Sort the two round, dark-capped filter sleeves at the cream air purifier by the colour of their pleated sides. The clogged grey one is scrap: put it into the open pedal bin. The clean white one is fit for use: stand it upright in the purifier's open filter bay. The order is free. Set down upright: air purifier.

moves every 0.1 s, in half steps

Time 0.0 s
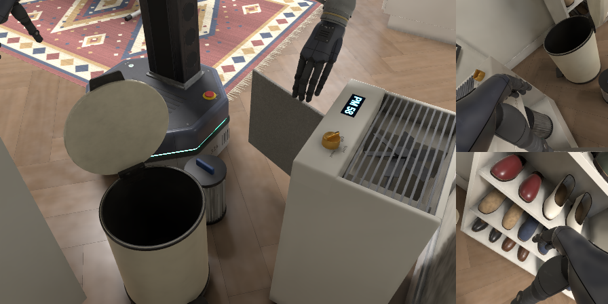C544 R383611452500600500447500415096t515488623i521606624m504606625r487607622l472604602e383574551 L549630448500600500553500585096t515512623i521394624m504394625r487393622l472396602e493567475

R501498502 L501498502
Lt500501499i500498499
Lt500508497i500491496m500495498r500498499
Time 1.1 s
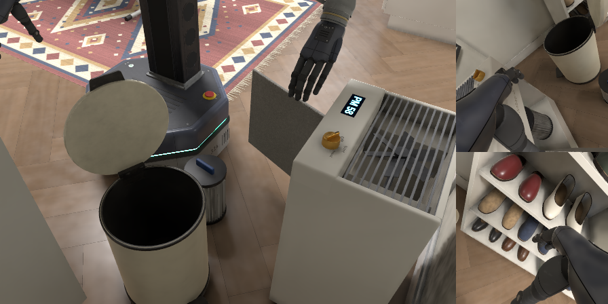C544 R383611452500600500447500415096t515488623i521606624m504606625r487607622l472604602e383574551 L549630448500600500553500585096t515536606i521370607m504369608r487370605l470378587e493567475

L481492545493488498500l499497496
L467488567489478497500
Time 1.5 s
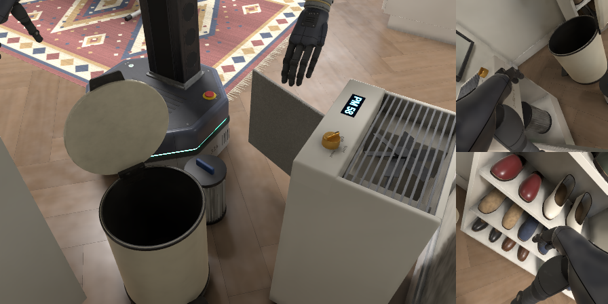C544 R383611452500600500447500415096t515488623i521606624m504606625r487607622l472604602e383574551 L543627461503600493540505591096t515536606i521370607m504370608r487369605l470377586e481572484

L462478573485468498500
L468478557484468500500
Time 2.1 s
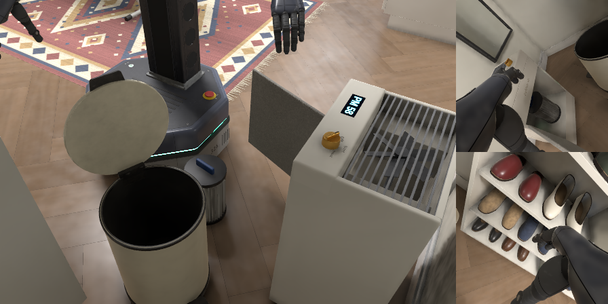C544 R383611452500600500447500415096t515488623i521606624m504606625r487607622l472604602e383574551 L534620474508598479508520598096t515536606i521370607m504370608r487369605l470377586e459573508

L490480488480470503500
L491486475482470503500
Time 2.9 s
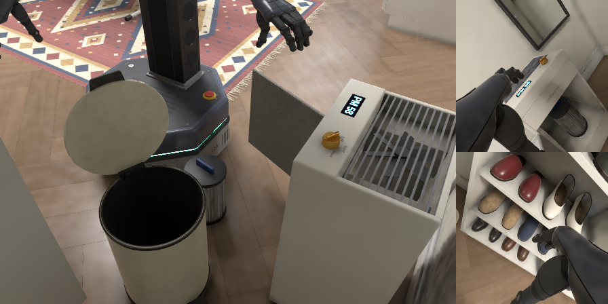C544 R383611452500600500447500415096t515488623i521606624m504606625r487607622l472604602e383574551 L530617457522590464459543580096t515536606i521370607m504370608r487369605l470377586e440564522

L489512437491466496500
L490514434491466496500
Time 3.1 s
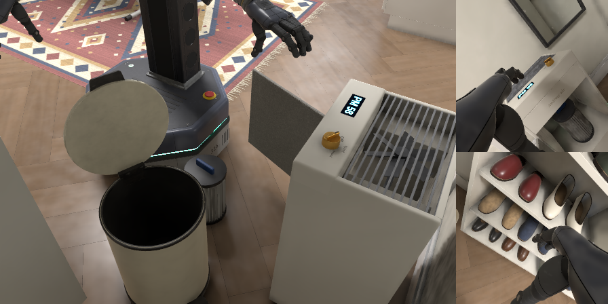C544 R383611452500600500447500415096t515488623i521606624m504606625r487607622l472604602e383574551 L529618450528589464449546573096t515536606i521370607m504370608r487369605l470377586e438562522

L489514430493464496500
L488516435497466497500e524512504
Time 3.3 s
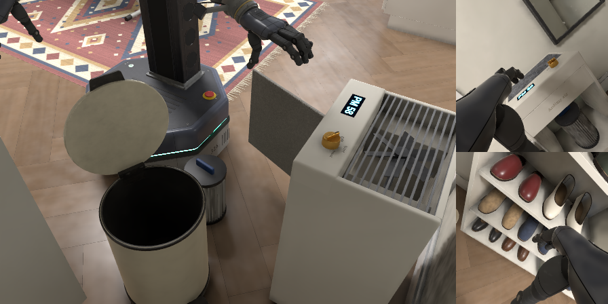C544 R383611452500600500447500415096t515488623i521606624m504606625r487607622l472604602e383574551 L528619444532588464442548566096t515536606i521370607m504370608r487369605l470377586e438563521

L490514442498472499500e542516509
L493510446495476497500e542520495
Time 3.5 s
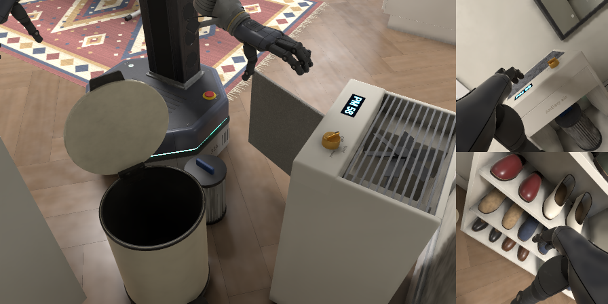C544 R383611452500600500447500415096t515488623i521606624m504606625r487607622l472604602e383574551 L527621436538587469434549556096t515536606i521370607m504370608r487369605l470377586e442565522

L493510452495476497500
L493510458497478497500
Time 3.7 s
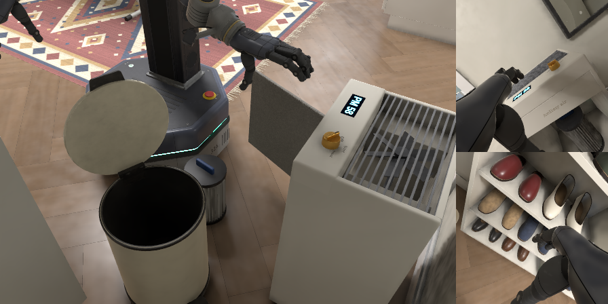C544 R383611452500600500447500415096t515488623i521606624m504606625r487607622l472604602e383574551 L526623430542586470429551549096t515536606i521370607m504370608r487369605l470377586e446567520

L497506474
L500502492500496500500
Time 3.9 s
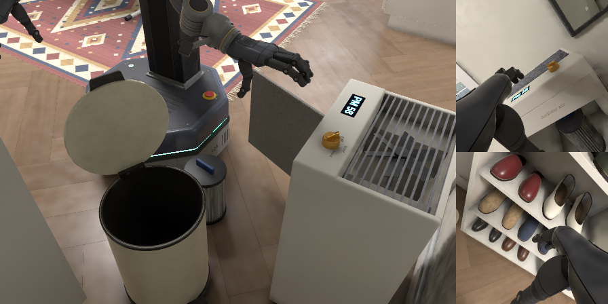C544 R383611452500600500447500415096t515488623i521606624m504606625r487607622l472604602e383574551 L526624427544585472427552545096t515536606i521370607m504370608r487369605l470377586e449568518

hold
hold
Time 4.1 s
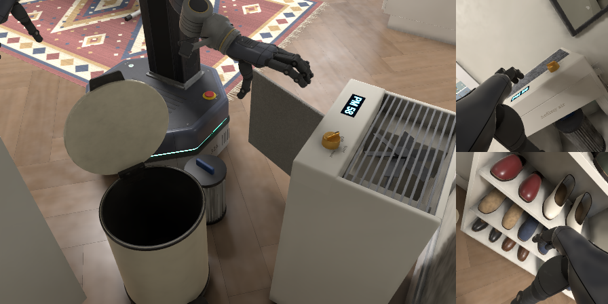C544 R383611452500600500447500415096t515488623i521606624m504606625r487607622l472604602e383574551 L526624426544586473427552544096t515536606i521370607m504370608r487369605l470377586e449569518

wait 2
L501498502
L501498504
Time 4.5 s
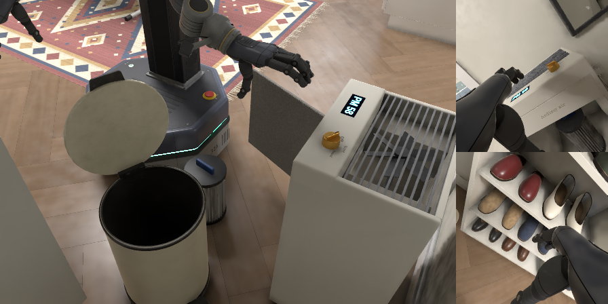C544 R383611452500600500447500415096t515488623i521606624m504606625r487607622l472604602e383574551 L526623426544586473427552545096t515536606i521370607m504370608r487369605l470377586e449569518

L501498504
hold
hold
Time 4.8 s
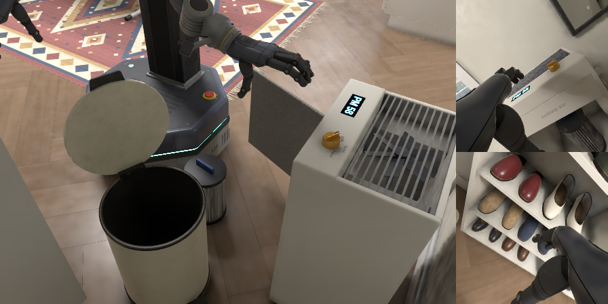C544 R383611452500600500447500415096t515488623i521606624m504606625r487607622l472604602e383574551 L526623427544586473427552545096t515536606i521370607m504370608r487369605l470377586e449568518

hold
R500502500 L500502500
R500510500e500512500 L500510500e500512500
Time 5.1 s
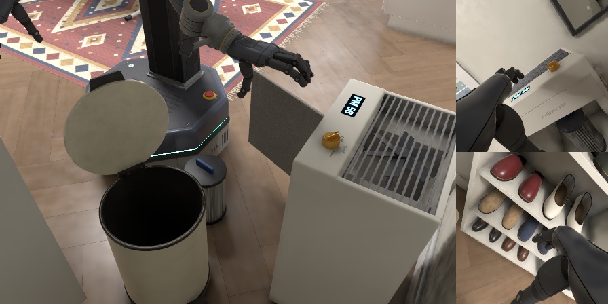C544 R383611452500600500447500415096t515488623i521606624m504606625r487607622l472604602e383574551 L526624427544586473427552545096t515536606i521370607m504370608r487369605l470377586e449569518

R501522502e500524500 L501522502e498524501
R501530502e500534500 L501530502e498534501
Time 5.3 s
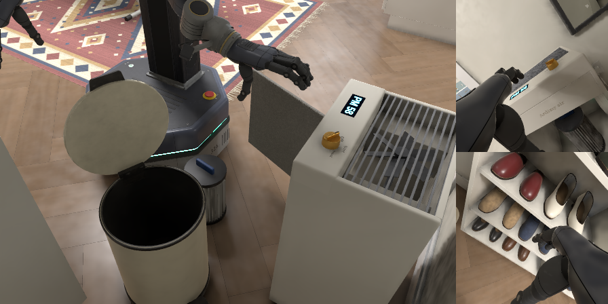C544 R383614452500600500447500415096t515488623i521606624m504606625r487607622l472604602e383577551 L526626427544586473427552545096t515536606i521370607m504370608r487369605l470377586e449571518

R501538502e500538500 L501538502e500538500
R501546502e501540502 L501546502e504542499
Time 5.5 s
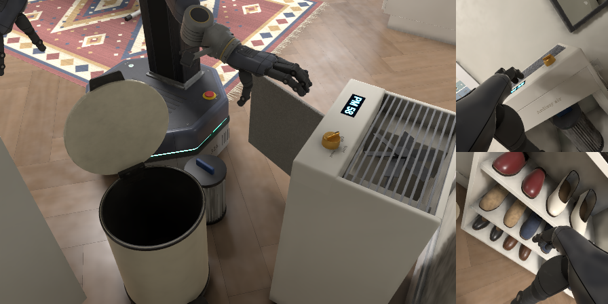C544 R383618452500600500447500415096t515488623i521606624m504606625r487607622l472604602e383581551 L526631427544586473427552545096t515536606i521370607m504370608r487369605l470377586e449575518

R501548502e501540502 L501548502e504542499
R500546500e500540500 L500544500e504542499
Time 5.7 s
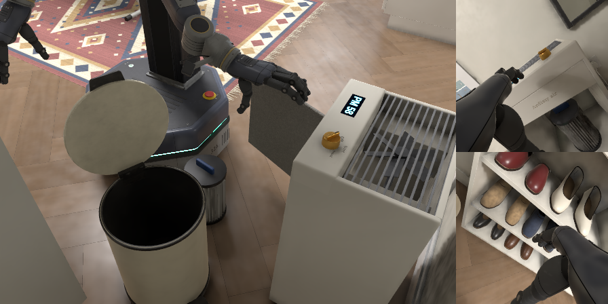C544 R383624452500600500447500415096t515488623i521606624m504606625r487607622l472604602e383586551 L526636427544586473427552545096t515536606i521370607m504370608r487369605l470377586e449580518

R498542501e500540500 L500540500e502540499
R501538502e500540500 L501540502e500540500
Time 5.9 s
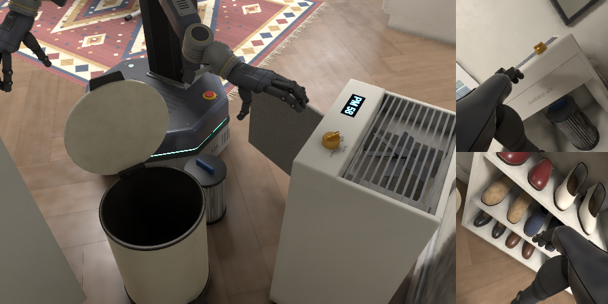C544 R383629452500600500447500415096t515488623i521606624m504606625r487607622l472604602e383590551 L526641427544586473427552545096t515536606i521370607m504370608r487369605l470377586e450584518

R501536502e500540500 L499536502e498540501
R501538502e500540500 L498538501e500540500
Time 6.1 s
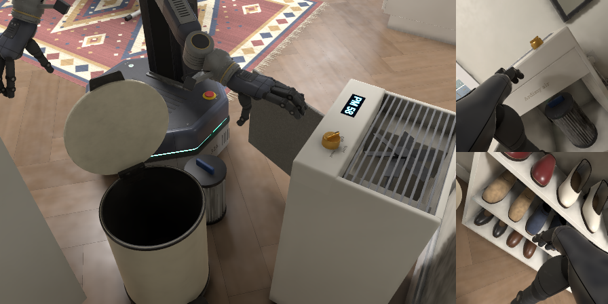C544 R383633452500600500447500415096t515488623i521606624m504606625r487607622l472604602e383595552 L526645427544586473427552545096t515536606i521370607m504370608r487369605l470377586e450589518

R500536500e500540500 L500538500e500540500
R500540500e500540500 L501538502e500540500
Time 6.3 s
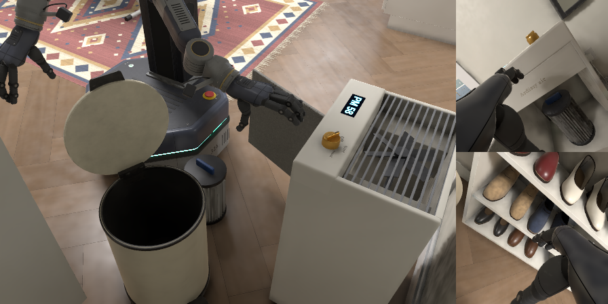C544 R383638452500600500447500415096t515488623i521606624m504606625r487607622l472604602e383599551 L526650427544586473427552545096t515536606i521370607m504370608r487369605l470377586e450593518

R500538500e500540500 L501538502e500540500
R499540502e498540501 L500540500e500540500
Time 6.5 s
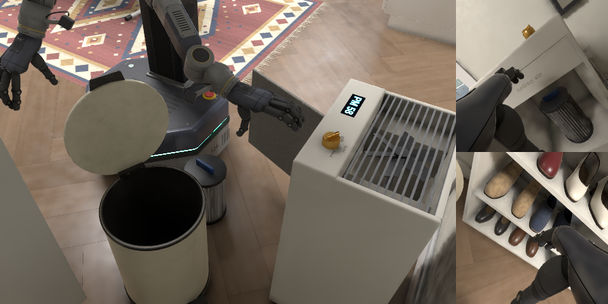C544 R383642452500600500447500415096t515488623i521606624m504606625r487607622l472604602e383603551 L526654427544586473427552545096t515536606i521370607m504370608r487369605l470377586e450598518

R501538502e500540500 L500538500e500540500
R501538502e500540500 L501538502e500540500
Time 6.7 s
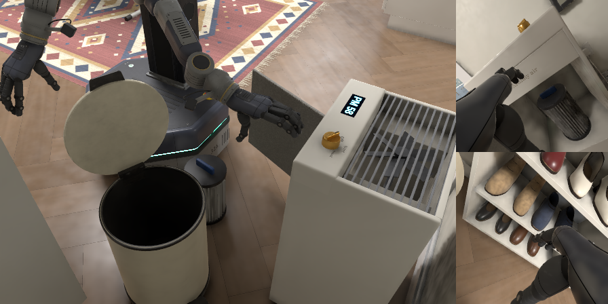C544 R383647452500600500447500415096t515488623i521606624m504606625r487607622l472604602e383608552 L526659427544586473427552545096t515536606i521370607m504370608r487369605l470377586e450602518

R500538500e500540500 L501538502e500540500
R500540500e500540500 L500540500e500540500
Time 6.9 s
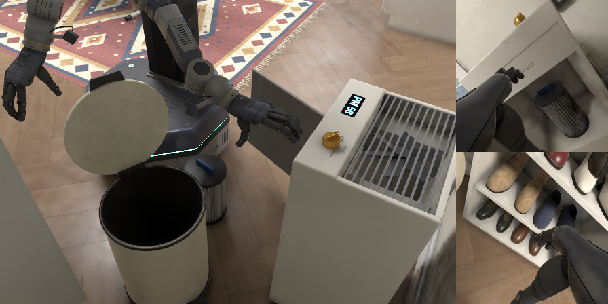C544 R383651452500600500447500415096t515488623i521606624m504606625r487607622l472604602e383612552 L526663427544586473427552545096t515536606i521370607m504370608r487369605l470377586e450607518

R501538502e500540500 L500538500e500540500
R501538502e500540500 L501538502e500540500
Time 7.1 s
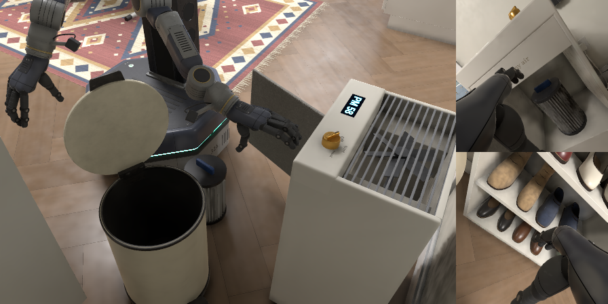C544 R383655452500600500447500415096t515488623i521606624m504606625r487607622l472604602e383617551 L526668427544586473427552545096t515536606i521370607m504370608r487369605l470377586e450611518

R501538502e500540500 L501538502e500540500
R500538500e500540500 L500538500e500540500
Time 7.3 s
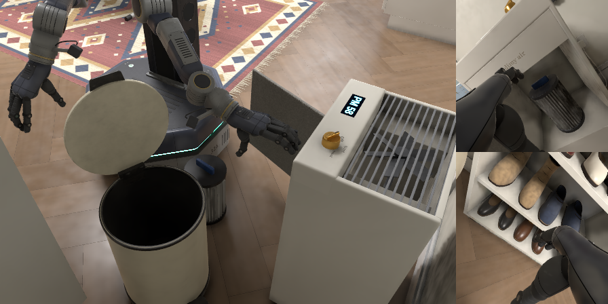C544 R383660452500600500447500415096t515488623i521606624m504606625r487607622l472604602e383621552 L526672427544586473427552545096t515536606i521370607m504370608r487369605l470377586e450616518

R500538500e500540500 L500538500e500540500
R500536500e500540500 L501536502e498540501
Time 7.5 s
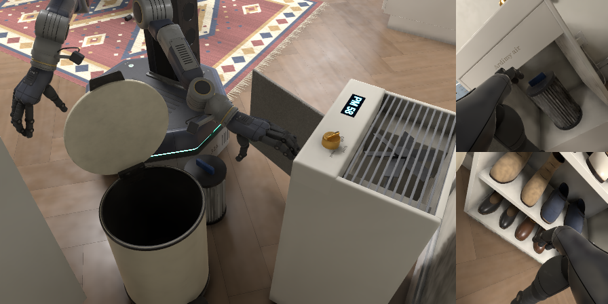C544 R383664452500600500447500415096t515488623i521606624m504606625r487607622l472604602e383626551 L526676427544586473427552545096t515536606i521370607m504370608r487369605l470377586e450620518

R501530502e499540498 L501530502e494538502
R501520502e499534498 L500520500e494532502
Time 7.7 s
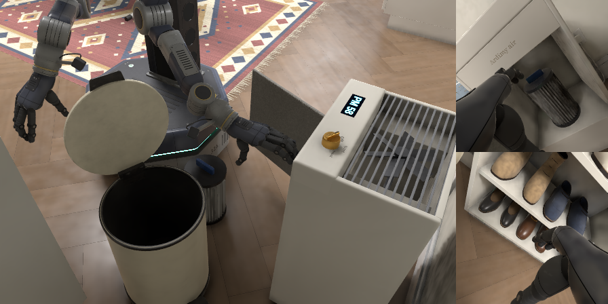C544 R383668452500600500447500415096t515488623i521606624m504606625r487607622l472604602e383630551 L526680427544586473427552545096t515536606i521370607m504370608r487369605l470377586e449624518

R500510500e502518499 L498510501e496516501
hold
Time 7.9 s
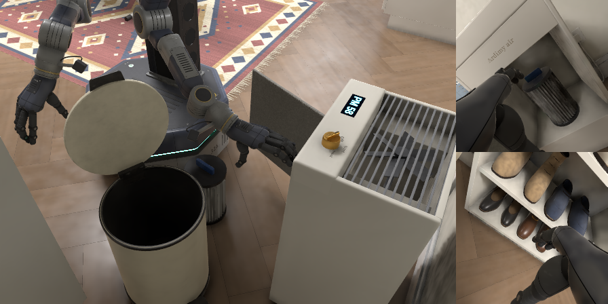C544 R383669452500600500447500415096t515488623i521606624m504606625r487607622l472604602e384633551 L526681427544586473427552545096t515536606i521370607m504370608r487369605l470377586e449627518

R501500502
hold
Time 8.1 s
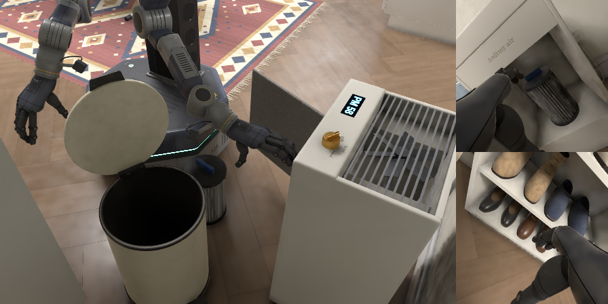C544 R383669452500600500447500415096t515488623i521606624m504606625r487607622l472604602e384632551 L526681427544586473427552545096t515536606i521370607m504370608r487369605l470377586e449626518

hold
hold
L522504488499500498500
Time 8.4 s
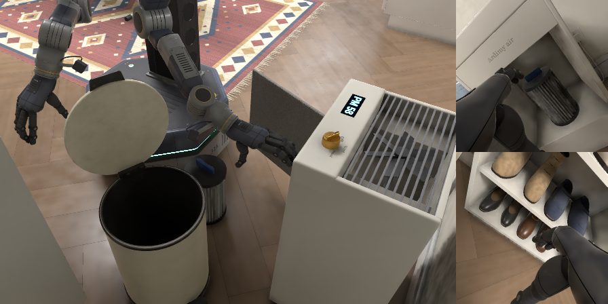C544 R383669452500600500447500415096t515488623i521606624m504606625r487607622l472604602e384632551 L526681427544586473427552545096t515536606i521370607m504370608r487369605l470377586e449626518

L544508473
L564512460499500498500
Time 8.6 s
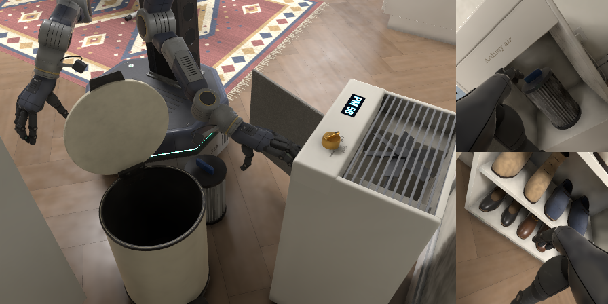C544 R383669452500600500447500415096t515488623i521606624m504606625r487607622l472604602e384632551 L531682424545585472427552544096t515536606i521370607m504370608r487369605l470377586e453628515

L572516453499500498500
L577516450497500497500
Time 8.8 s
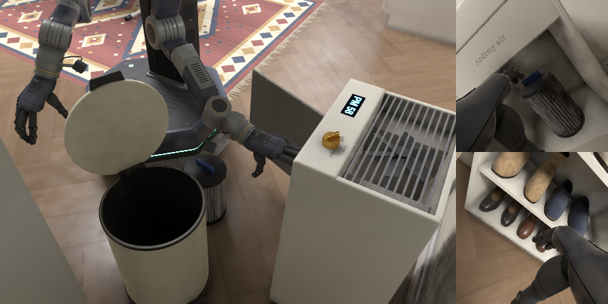C544 R383669452500600500447500415096t515488623i521606624m504606625r487607622l472604602e384632551 L539684419545585472428553544096t515536606i521370607m504370608r487369605l470377586e460631510

L579514449
L578510451
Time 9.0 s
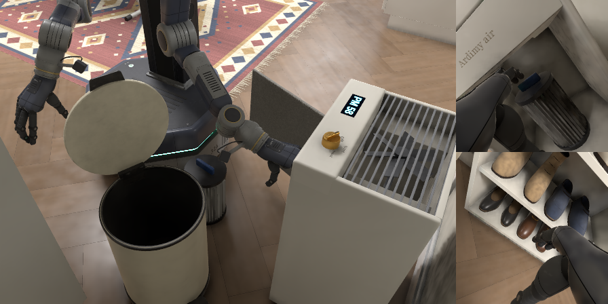C544 R383669452500600500447500415096t515488623i521606624m504606625r487607622l472604602e384632551 L548686413546584472428554544096t515536606i521370607m504370608r487369605l470377586e469632504

L573506455499500498500
L558502463
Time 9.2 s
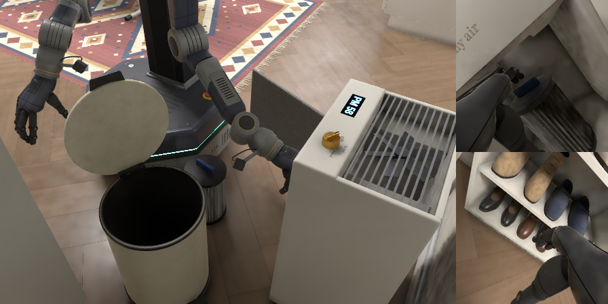C544 R383669452500600500447500415096t515488623i521606624m504606625r487607622l472604602e384632551 L556687408547584472429555544096t515536606i521370607m504370608r487369605l470377586e477632498

L544498473
L534498480
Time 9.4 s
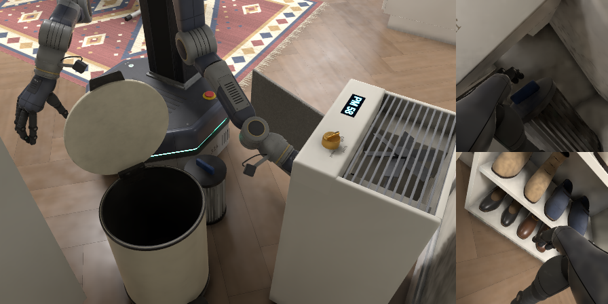C544 R383669452500600500447500415096t515488623i521606624m504606625r487607622l472604602e384632551 L561687405547584472429555544096t515536606i521370607m504370608r487369605l470377586e481632494

L527498484
L514498492
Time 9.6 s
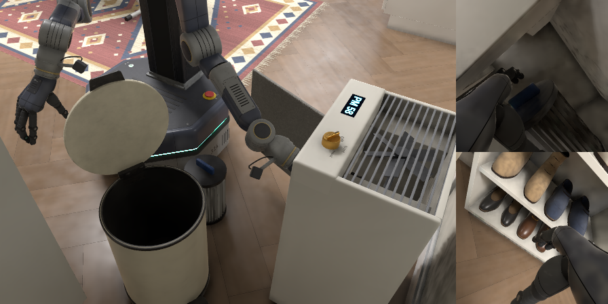C544 R383669452500600500447500415096t515488623i521606624m504606625r487607622l472604602e384632551 L564687403547584472429555544096t515536606i521370607m504370608r487369605l470377586e484631492

hold
hold
hold
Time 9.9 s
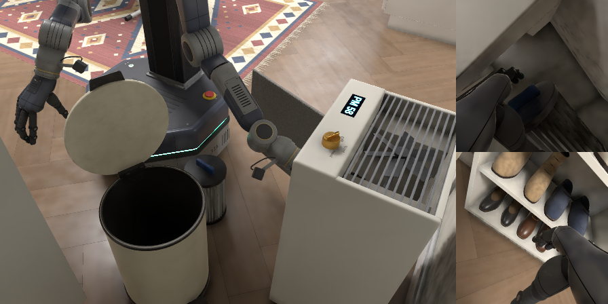C544 R383669452500600500447500415096t515488623i521606624m504606625r487607622l472604602e384632551 L565687402547584471429555544096t515536606i521370607m504370608r487369605l470377586e485631492

hold
Lt500497504i500504504m500504504r500504504l502505505
Lt500489509i500512510m500512510r500512510l502512511
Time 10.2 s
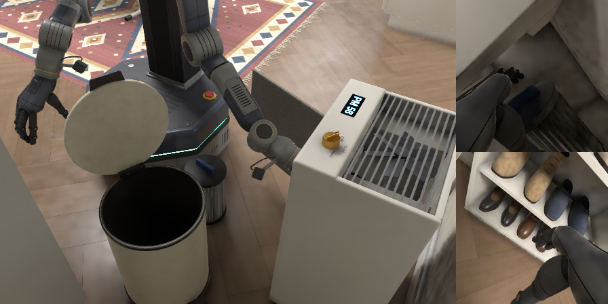C544 R383669452500600500447500415096t515488623i521606624m504606625r487607622l472604602e384632551 L565687402547584471429555544096t515535607i521371607m504370609r487370605l470379588e485631492

Lt500489509i500512510m500512510r500512510l501512511
Lt500490507i500513509m500513509r500513509l500511509
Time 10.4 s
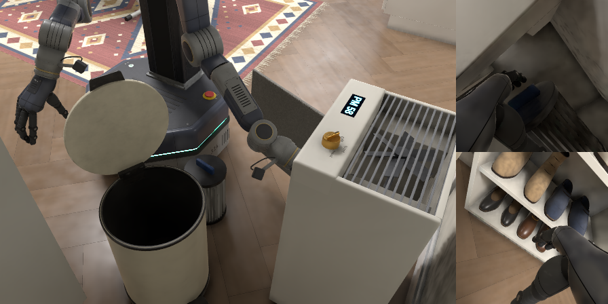C544 R383669452500600500447500415096t515488623i521606624m504606625r487607622l472604602e384632551 L565687402547584471429555544096t515528614i521379615m504379617r487379613l472390598e485631492

L500498500t500493504i500513508m500513508r500513508l500511507
Li500513507m500513506r500513506l500512507
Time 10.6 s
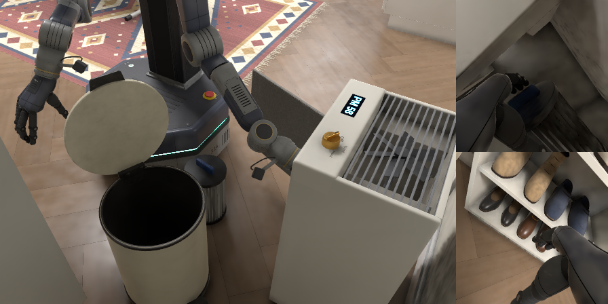C544 R383669452500600500447500415096t515488623i521606624m504606625r487607622l472604602e384632551 L565687402547584472429555544096t515523617i521387620m504386621r487386618l472395602e485631492

Lt500496502i500512506m500513504r500512504l500508504
Lt500495503i500511503m500512501r500511502l500509504
